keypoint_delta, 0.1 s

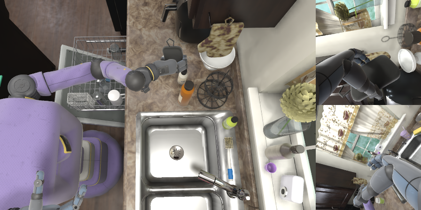R -225 551 -31, 41 -12 90, 86 37 -35, 83, tips 17 -11 104, 26 92 107, 7 92 107. L 67 800 425, 29 48 83, -94 29 16, 76, tips 17 9 105, 26 -83 107, 7 -83 107. Camera 1198, 0 96 28, 100 0 0

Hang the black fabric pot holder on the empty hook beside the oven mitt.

R500500500500500500500500500 L518500486527470511498492497t500481503i500517499m500510500
